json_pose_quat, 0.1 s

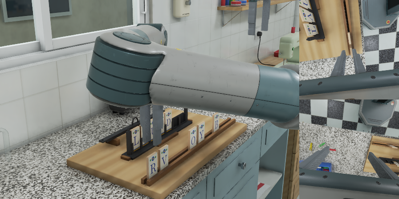R 450 -400 339, 0 0 -100, 0 100 0, 128. L 466 288 138, 1 -1 -100, -100 0 -1, 22. Base. Camera -55 1019 531, 56 -77 -30, -82 -58 -2
{"right": {"position": [0.450, -0.400, 0.339], "rotation": [0.001, 0.000, -1.000, -0.001], "gripper": 0.128}, "left": {"position": [0.466, 0.288, 0.138], "rotation": [0.002, 0.706, -0.708, 0.007], "gripper": 0.022}, "base": [0.000, 0.000, 0.000]}

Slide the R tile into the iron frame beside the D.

{"left": {"position": [0.460, 0.300, 0.123], "rotation": [0.001, 0.706, -0.708, 0.003]}}
